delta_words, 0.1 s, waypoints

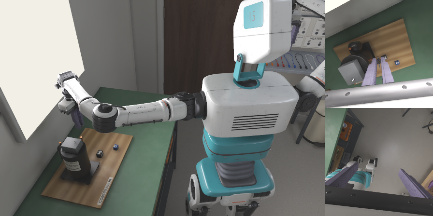R 510 555 1088, 0 100 0, 99 0 10, 128. L -398 853 902, -1 100 0, 45 0 89, 14. Base. Camera 1090, 0 64 77, 100 0 0

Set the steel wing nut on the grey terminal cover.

R down 1 L up 18 near 26 tipaway 0 close 7 B500500500
